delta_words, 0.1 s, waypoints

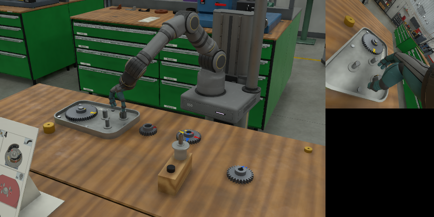R -184 582 1226, -1 100 0, -69 0 72, 53, tips 13 7 105, 17 72 106, 3 72 105. Base. Camera 669, 0 43 90, 100 1 0

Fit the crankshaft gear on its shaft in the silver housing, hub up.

R right 61 down 1 near 26 cw 1 open 1t500500500i500500500m500500500 B500499500
